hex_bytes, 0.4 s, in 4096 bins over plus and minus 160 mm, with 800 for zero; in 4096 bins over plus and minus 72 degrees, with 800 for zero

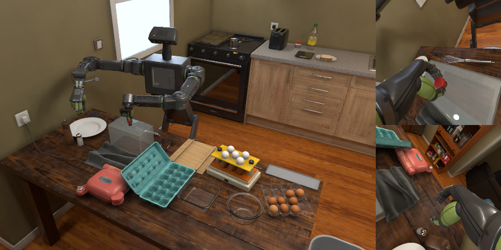R -627 857 1571, 0 100 0, -2 0 -100, 42, tips 15 18 125, 24 75 126, 7 75 126, -10 41 66, -22 40 59. L -359 951 1618, 0 100 0, 38 0 -92, 26, tips 15 -26 124, 23 -67 125, 6 -68 125, -10 -42 56, -22 -42 51. Base. Camera 1910, 0 52 86, 100 -1 0

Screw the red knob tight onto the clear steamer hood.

7FC7FF8018008008008FA8008008008008008008008008008008008008008008008057FD80280B7FAB47E1C800800800800800800800800800800800800800800800800800800
